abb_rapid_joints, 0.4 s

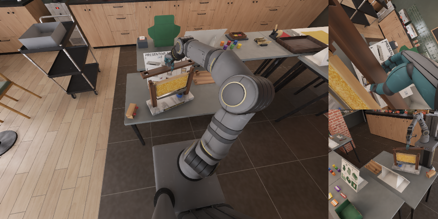R joints 52 22 62 92 -18 36 -13, 573 28 357, 12 -9 -99, 92 39 8, 34, tips 13 15 105, 17 61 105, 4 62 105. Torso joints 572. Base. Camera 9 148 771, 54 -8 -84, -15 -99 0
MoveAbsJ [51.8,21.8,62.4,92.4,-18.1,35.7,-13.0], vmax, fine, tool0;
g_MoveTo 34.5;
Set_thumb [13.3,14.6,104.7];
Set_index [17.4,61.5,105.0];
Set_middle [3.8,61.9,105.3];
Set_torso [572.0];
Set_base [0.0,0.0,0.0];

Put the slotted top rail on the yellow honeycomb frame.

MoveAbsJ [51.4,21.9,58.4,93.9,-19.6,32.7,-9.8], vmax, fine, tool0;
g_MoveTo 20.0;
Set_thumb [14.4,37.3,99.1];
Set_index [17.7,47.2,102.0];
Set_middle [3.2,54.3,103.0];
Set_base [-0.1,0.0,0.0];
